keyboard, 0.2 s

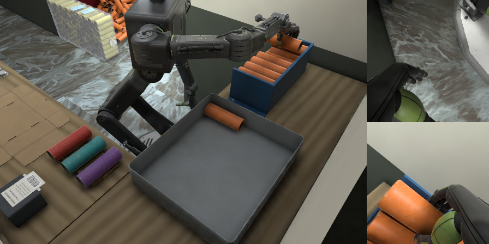R 463 692 1210, 19 96 18, 59 -26 77, 48, tips 16 15 124, 21 78 125, 4 78 125, -12 79 122, -27 77 109. L -10 1331 1435, -63 72 30, -74 -67 8, 96, tips 15 12 123, 21 -106 124, 4 -106 125, -13 -107 122, -28 -104 102. Base. Camera 1685, -1 71 70, 100 1 0

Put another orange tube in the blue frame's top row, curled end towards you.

R> d8 f24 s2 e1 thumb 0 -11 1 index 0 5 0 middle 0 3 0 ring 0 3 0 little -1 1 0
